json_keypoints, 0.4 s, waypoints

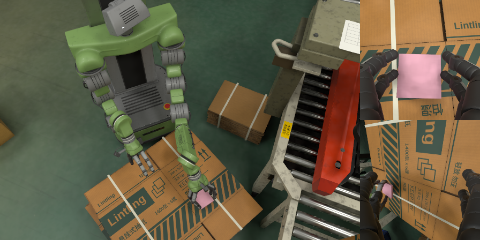R 516 -137 418, 57 8 -82, -77 -30 -56, 126, tips 18 -74 146, 18 74 147, -18 74 147, -18 -74 147. L 754 89 318, 57 11 -81, 18 -98 0, 67, tips 18 41 147, 18 -42 147, -18 -45 147, -18 44 147. Camera 1046 -132 1671, -48 18 -86, 38 93 -2
{"right": {"points": [447.3, -146.0, 515.9, 571.8, -114.3, 458.9, 459.6, -158.7, 376.5], "thumb": [18.4, -73.6, 146.3], "index": [18.4, 73.9, 146.7], "middle": [-18.4, 74.1, 146.7], "ring": [-18.4, -74.2, 146.6]}, "left": {"points": [685.2, 75.9, 416.1, 761.7, 45.7, 318.4, 745.9, 131.4, 318.4], "thumb": [18.4, 41.5, 146.6], "index": [18.4, -41.7, 146.5], "middle": [-18.4, -44.5, 147.1], "ring": [-18.4, 43.6, 146.9]}}

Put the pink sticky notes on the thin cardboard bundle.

{"right": {"thumb": [18.4, -74.1, 146.3], "index": [18.4, 74.1, 146.7], "middle": [-18.4, 74.0, 146.8], "ring": [-18.4, -74.2, 146.7]}, "left": {"points": [678.0, 87.5, 417.4, 755.9, 61.2, 319.6, 735.4, 146.6, 319.7], "thumb": [18.4, 42.1, 146.7], "index": [18.4, -42.0, 146.5], "middle": [-18.4, -34.1, 145.6], "ring": [-18.4, 33.7, 145.5]}}
